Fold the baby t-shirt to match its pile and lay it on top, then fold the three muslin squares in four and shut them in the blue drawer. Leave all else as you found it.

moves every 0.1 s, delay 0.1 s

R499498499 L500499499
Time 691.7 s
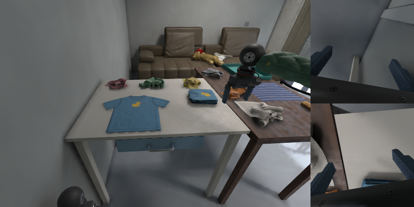C533 R596593391500600500402500479110e679556298 L418705307500600500402500479110e431692190 E488533

R499497499 L499498500
R500495499e499497501 L499496500e500497502
R500491499e500493501 L500492500e500492502
R499487498e500488501 L500488499e500488501
R499483498e499485501 L500484499e500485502
R499480499e499482501 L499481499e500482502
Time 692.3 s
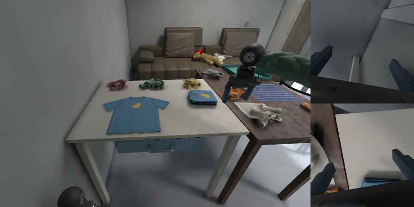C534 R596593391500600500402500479110e679556298 L418705307500600500402500479110e431692190 E488533

R499477499e499480502 L499478500e500480503
R499474499e499479502 L500475500e500479503
R500471499e499477502 L500471499e500479504
R500473499e499478502 L500473499e500479504
R499476499e499479502 L499478499e500479503
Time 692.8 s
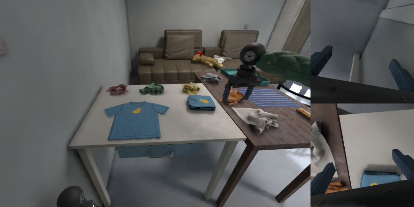C533 R597591391500600500402500479110e679555298 L418703307500600500402500479110e431691190 E488533

R499478499e499479502 L499480500e500479502
R499476499e499479501 L500477499e500479502
R499478498e499479501 L500478499e500479502
R499478498e499479501 L500478499e500479502
R499476499e499479502 L499477500e500479503
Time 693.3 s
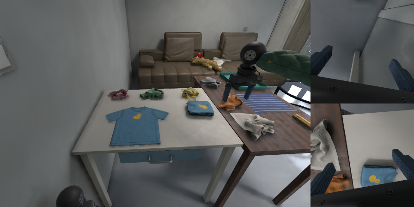C533 R596591391500600500402500479110e679555298 L418704307500600500402500479110e431691190 E488533

R499475499e499479502 L499476500e500479503
R499477499e499479501 L500478499e500479502
R499478499e499479501 L500479499e500479502
R500476499e499479501 L499478499e500479503
R499477498e499479501 L499478500e500479503
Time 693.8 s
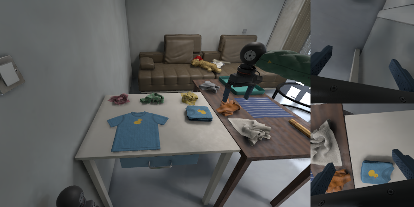C533 R596591391500600500402500479110e679556298 L418703307500600500402500479110e431692190 E488533

R499476498e499478502 L500476499e500479503
R499477499e499479502 L500477499e500479503
R499477499e499479502 L499479499e500479502
R499478499e499479501 L499480499e500479502
R499477499e499480501 L500478499e500480503
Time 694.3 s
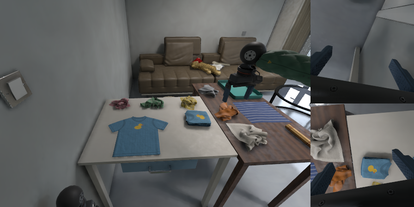C533 R596591391500600500402500479110e679556298 L418703307500600500402500479110e431692190 E488533

R500477499e499480501 L500478500e500480503
R499477498e499479502 L499478500e500479503
R499477498e499479502 L499478499e500479503
R499476498e499479502 L500477499e500479503
R499477499e499479502 L500478499e500479503
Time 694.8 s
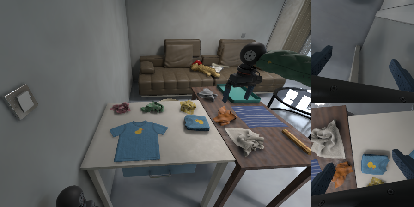C533 R596591391500600500402500479110e679555298 L418703307500600500402500479110e431691190 E488533

R499477499e499478502 L499478499e500479503
R499477499e499479502 L499478499e500479503
R499476498e499479502 L499477499e500479503
R499477498e499479502 L500477499e500479503
R499476499e499478502 L500478499e500479503
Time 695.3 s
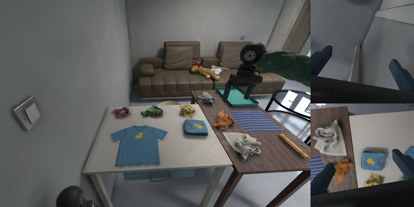C533 R596591391500600500402500479110e679556298 L418703307500600500402500479110e431692190 E488533

R499477499e499479502 L499478499e500479503
R499477498e499479502 L499478499e501479503
R499480498e500479501 L499480499e501479503
R499482499e500479501 L500483499e501479501
R500486499e499485501 L500488499e500484502
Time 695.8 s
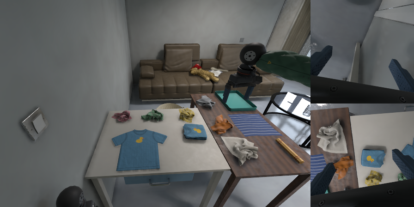C533 R596592391500600500402500479110e679555298 L417704307500600500402500479110e431691189 E488533

R500489498e499491502 L499491499e500490503
R499494498e499497502 L499495499
hold
hold
hold
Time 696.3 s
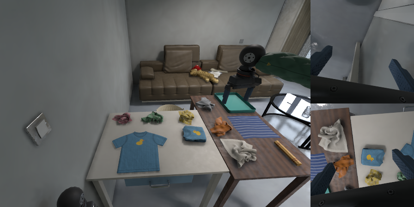C533 R596593390500600500402500479110e679556298 L418705307500600500402500479110e431692189 E488533

E498502
E486519
E465548
E442579
E428598
E428597
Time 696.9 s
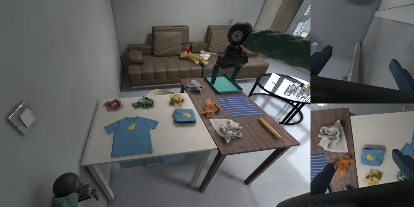C542 R577589401500600500405500468110e670553318 L409702298500600500405500468110e435689182 E481542

E445574
hold
hold
hold
hold
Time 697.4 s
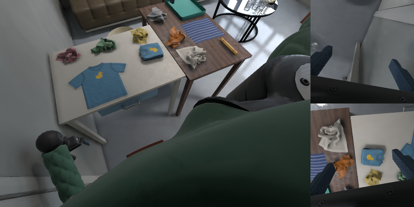C563 R529582420500600500417500444110e640545365 L394694277500600500417500444110e449681172 E466563

hold
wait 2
E509498
E532493
E565485
E596477
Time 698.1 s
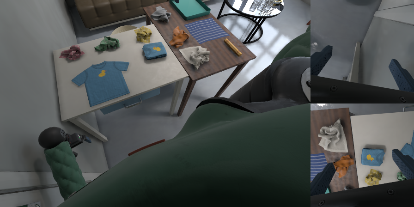C562 R548582416500600500412500453110e653546349 L399695287500600500412500453110e443681177 E472562

E615472
E616472
E598476
E565484
hold
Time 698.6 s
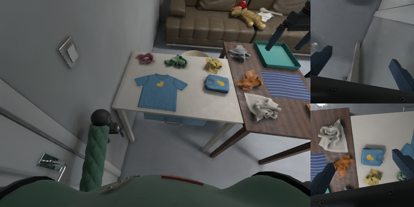C555 R632585366500600500400500503110e691548256 L439697327500600500400500503110e424684209 E501554

hold
R499498499
hold
hold
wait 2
B502497500
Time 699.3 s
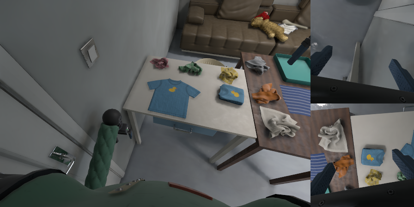C554 R643585355500600500401500510110e692548241 L447697331500600500401500510110e422684215 E506553

B506490500
B510482500
B514474500
B519467500
B523461500
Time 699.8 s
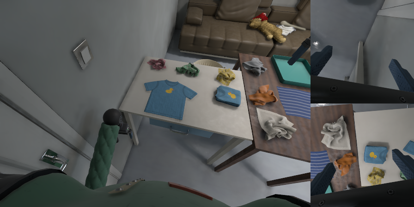C554 R644585356500600500401500510110e692549241 L448697332500600500401500510110e422684215 E506553

B525457500
B527453500
B528451500
B527452499
B527453499
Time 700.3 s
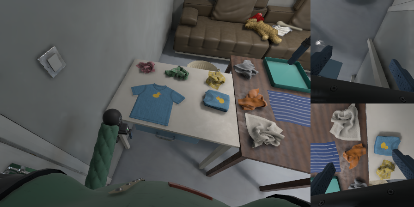C554 R643585355500600500401500510110e690548240 L447697331500600500401500510110e420684214 E506553

B526455500
B523461500
B519466500
L498499499 B515474500
B511480500
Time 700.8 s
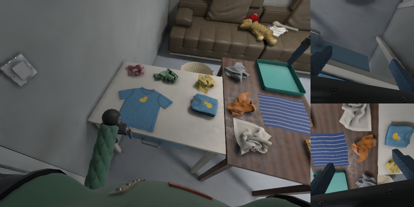C554 R641585355500600500401500510110e691548241 L445697331500600500401500510110e421684214 E506553

B506489500
hold
hold
hold
hold
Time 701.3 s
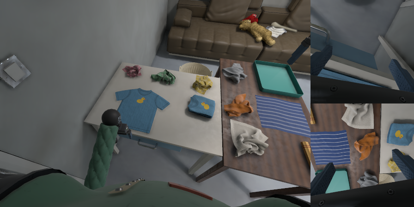C554 R642584355500600500401500510110e692548241 L446697331500600500401500510110e422684214 E506553

hold
hold
hold
hold
hold
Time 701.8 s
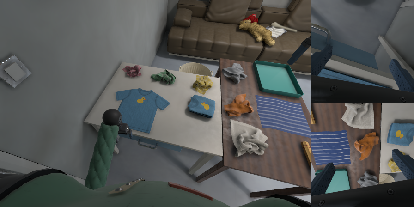C554 R643585355500600500401500510110e692548241 L447697331500600500401500510110e422684215 E506553

R496499500
R494501501 L499499500
R491504502 L499498501
R487505504500500500497 L499497501501500500497
R482507506 L499497501
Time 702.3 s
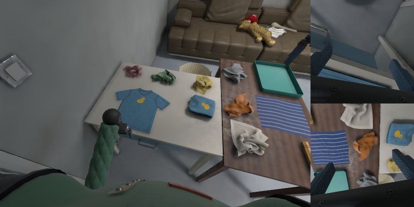C554 R640587356500600500401500510110e692549243 L447697332500600500401500510110e422684215 E506553

R478509507500501500496 L498497502501501499495
R475511508 L497497502
R471513510 L497496502501501500500
R469514511 L498496503501501500500
R466516512501501500495 L498496503501501499496
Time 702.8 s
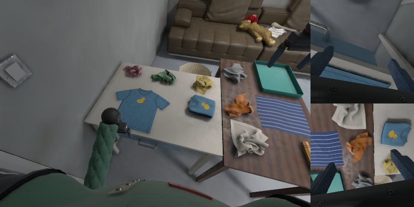C554 R626594362500600499401500511105e690550254 L446695333500600502401500512105e421684216 E506553

R464517512e492503531 L498496503502500499500
R462518513e491502533 L498496503502500500497
R460519514500501500500e489503537 L498496503501501500500
R458521515500501500495 L497496504501501499497
R458520515 L497496504502501499500
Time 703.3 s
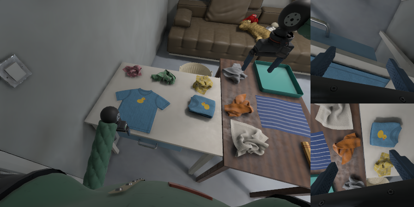C554 R607605370500600500401500513095e685551272 L445694335501600504401501513095e421685218 E506553

R457522515500501500496 L497496504
R457521515 L497497504501501500500
R456522516501501500500e480508541 L497497504501501500495
R456522516 L498498504501501500500
R455522516501501500494 L498498504501501500497
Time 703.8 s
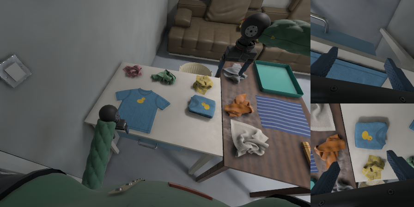C554 R586616377500600500401500515091e678555288 L444693337501600506401501514090e420685219 E506553

R456522515500501500500 L497499504501501499500
R457521515 L497499504501501499497
R457520515501501500500e471511538 L498499504501501500500
R459520514501501500495 L497499505502501500496
R462519513 L497499505
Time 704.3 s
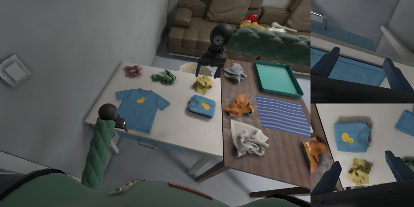C554 R562630387501600500401501516080e662562312 L444693340502600508401501517080e419685221 E506553

R463519513500501500500 L497499505501502500495
R462518513 L497499506501502500500
R462518513500501500495 L497499507501502499496
R461518514 L497499507
R460517514501501501496 L496499507501501500495
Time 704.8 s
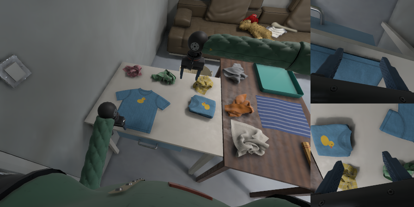C554 R544639393501600499402501518075e650568324 L443693343503600509402501519071e418685223 E506553

R457518514501501501500e462512528 L496499507502502500500
R455519515501502500497 L497498507502502500496
R455519516 L497499507
R455520516500501500497 L497499507501501500496
R455520516500501500500 L497499506501502500500
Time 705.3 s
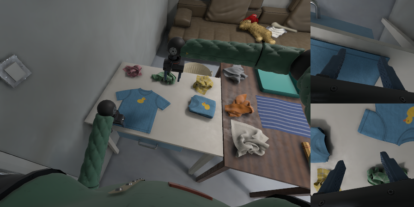C554 R520651403500600500402500520065e627575340 L442693348503599512402500522058e416685226 E506553

R455520515501501500496 L498499506501502500497
R456519515501501500500 L498499506
R457518515501502500500 L499498505501501500497
R458519515 L499498504
R458519515500501501495 L499498504501501500500
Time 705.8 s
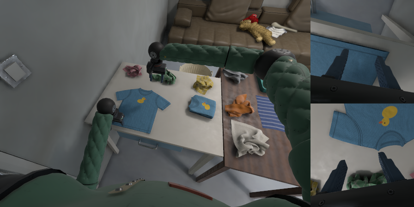C554 R499662411501600500403501523061e608581348 L441693351503599513403500524052e415685228 E506553

R461518514 L499499503
R462519513501501500500 L500499503
R466518511501501500500
R467517511501501500496 L501498501501501500497
R471517510 L501499500
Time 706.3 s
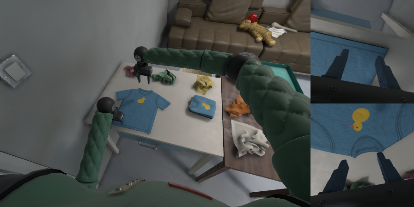C554 R477673419501600500403501524052e581589354 L441693352504599514403500525052e415685230 E506553

R473517509501501501500 L501499500500500500500
R478516507 L501500500
R482514506 L501501500
R486513504 L501502499
R489514503 L501502499
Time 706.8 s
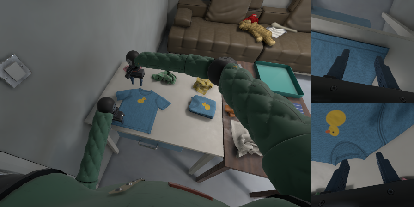C554 R466682423500600500403500525052e568594354 L441694353504599513403500525049e415685230 E506553

R492514501 L501502500
R495513501 L501503500
R495513500 L501503499
R496513500 L501503499
R497513500 L501502499
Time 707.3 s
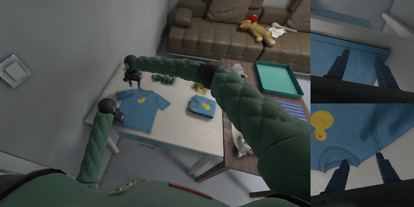C554 R462691425500600500403500525052e560599352 L441696353504599513403500525049e415685229 E506553

R497512499 L501502499
R498510499 L501502499
R499508500 L501501500
R499506500 L501500500
R500504499 L500500499
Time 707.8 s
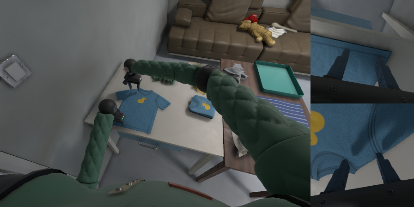C554 R460696425500600500403500525052e556601351 L441697353504599513403500525049e415685229 E506553

hold
hold
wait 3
R501497498 L502497499
R501496498
hold
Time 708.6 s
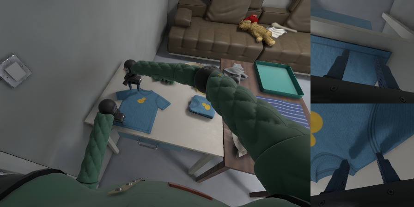C554 R460697425500600500403500525052e556602351 L441697353504599513403500525049e416685229 E506553

hold
hold
R501500499 L500500499
R502502499 L501502498
R502504499 L501504498
R502505499 L501505499
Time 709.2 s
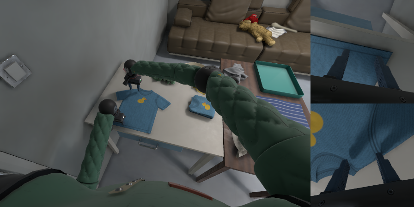C554 R460698425500600500403500525052e556602351 L442698353504599513403500525049e415685228 E506553

R502504499 L501504499
R502503499 L501502499
L501500499
hold
hold
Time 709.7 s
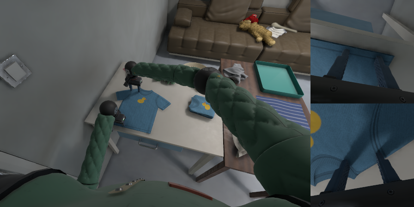C554 R461700425500600500403500525052e555603350 L442700353504599513403500525049e415685228 E506553

R501500499 L501500499
R501502499 L501502499
hold
R501499499500501500497
L501500500
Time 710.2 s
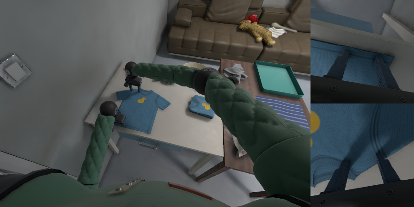C554 R461701425500600500403500525052e555604350 L442701353504599514403500525049e415685227 E506553

R500499498500500500500
hold
hold
R501499499
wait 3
R501500499 L501501499
R501501499 L501502499
R501501499
hold
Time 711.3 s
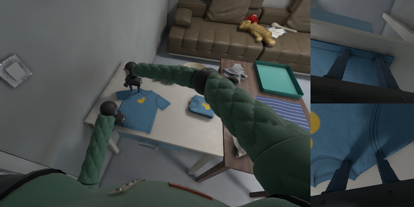C554 R461702425500600500403500526049e554604351 L442701353504599514403500525049e415685228 E506553

hold
R501501499500500500493 L501502499500500500493
hold
hold
R501501499500500500504
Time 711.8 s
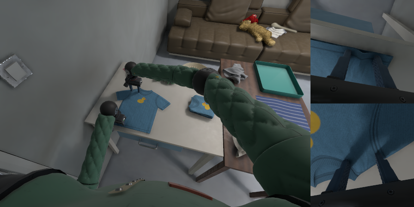C554 R461702425500600500403500526042e554604351 L442701354503599514403500525042e415685228 E506553

hold
hold
R501501499501500500494 L500502499500500500495
hold
hold
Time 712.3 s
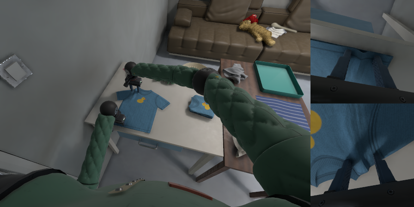C554 R461702425501600500403501526037e554604351 L441701354504599514403500525038e415685228 E506553

hold
R501501499500500500494 L501502499500500500493
hold
hold
R502501499500500501495 L501502499500500500495
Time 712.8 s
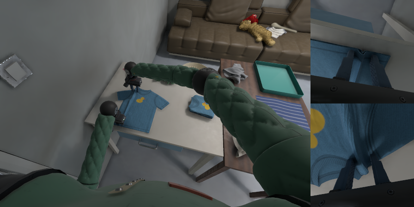C554 R461702425501600500403501526031e554604351 L442701354504599514403500525031e415685228 E506553

hold
R502501499500500500500
R501501499500500500494 L501502499500500500494
hold
hold
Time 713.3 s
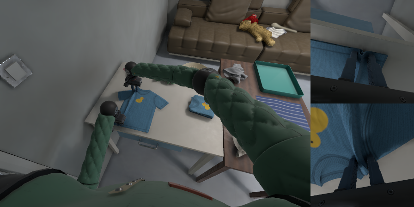C554 R461702425500600500403500526021e554604351 L442701354504599514403500526021e415685228 E506553

hold
R501501498500500500494 L500502499500500500494
hold
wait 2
R501501499500500500495 L501502499500500500495
hold
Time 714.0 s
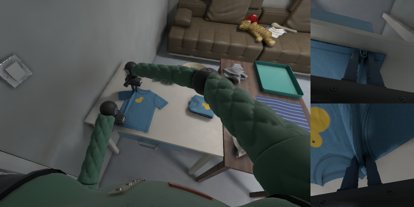C554 R461702425500600500403500526010e554604351 L441701354504599514403500526010e415685228 E506553

hold
hold
R501501499501500500497 L501502499500500500496
hold
L500502499500500500503
hold
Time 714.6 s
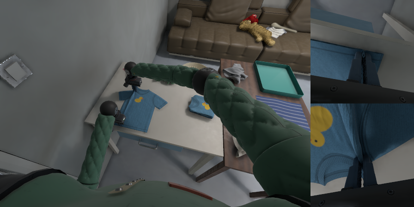C554 R461702425501600500403501526006e554604351 L442701354504599514403500526005e415685228 E506553

L501502499500500500495
hold
hold
hold
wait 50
R503499499500501501500 L500500499
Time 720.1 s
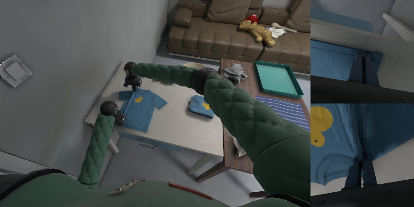C554 R461702425501600500403501526006e554604351 L442701354504599514403500526004e415685228 E506553

R505496500500501502500 L501498500501501501500
R508491501501502503500 L502493502501502503500
R511486501501503504495 L502488503501503504500
R514483502502504505500 L503483504501504505500
R514481501502504505500 L503481504502504505500
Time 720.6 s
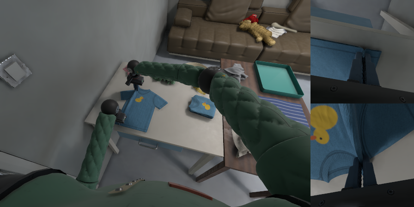C554 R464698426496600501404496529005e560603351 L442698354500599515404496529004e414685230 E506553

R515480502502505505500 L503480505502504505500
R515479502502505506500 L503480507502505505500
R515480502502505506500 L503480507502505506500
R515481502502505505500 L503481506502504506500e496499520
R513482502501504505500 L503483505502504505500
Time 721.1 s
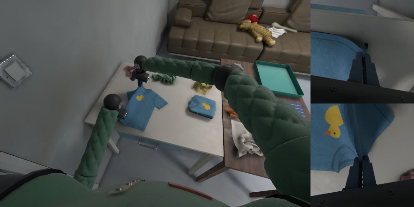C554 R471688427487599506408485537004e576600351 L443688358492598519408485536004e409684237 E506553

R511484501501503504500 L503485504502503504500
R508489500501502503500 L502488504501502503500
R505493499501502502500 L501493502501502502500
R503496499 L500496500
R501497499
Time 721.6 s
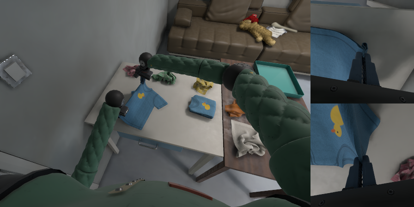C554 R475683428482598509411480541004e584598350 L444683360487597522411479540004e407683243 E506553

hold
hold
hold
L501499500 B500499501
R502499500 L501499501 B500498502
R502499501500501500500 L501498501500501500500 B499496503
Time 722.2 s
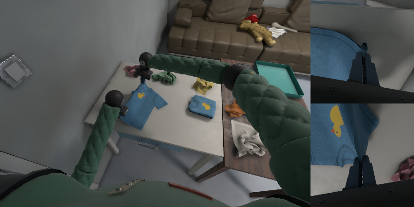C554 R476683428482598509411480541004e585598350 L444683361487597522411479540004e407683243 E506553

R503498501 L501498502 B499495505
R503497501501502500500 L501498503500501500500 B499493506
R504498502 L500499504500502500500 B499492507
R505499503500502501500 L500499505 B498491509
R505499503500502501500 L500499506500502500500 B498489510
